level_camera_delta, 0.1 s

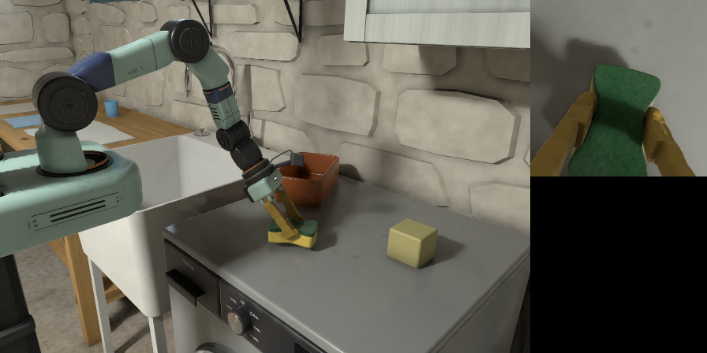R 56 404 773, 54 83 -16, -29 1 -96, 41. Camera 447, 0 36 93, 100 1 0

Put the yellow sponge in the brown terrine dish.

R505472525504484501499
